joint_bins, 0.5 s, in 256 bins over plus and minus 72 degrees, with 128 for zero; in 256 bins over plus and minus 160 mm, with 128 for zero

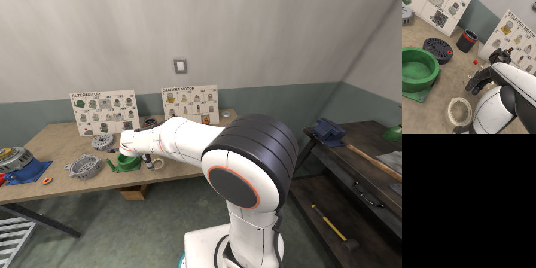R joints -43 8 115 -58 50 70, 527 311 67, 0 0 -100, 99 -17 0, 91, tips 21 10 176, 34 122 178, 9 123 178, -14 57 94, -30 55 85. Torso joints 430. Base. Camera 24 143 655, 74 -13 -66, -17 -98 0

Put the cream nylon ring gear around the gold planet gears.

128 133 132 123 121 139 169 128 128 128 128 128 128 128 128 128 128 128 128 128 128 128 128 128 128 128
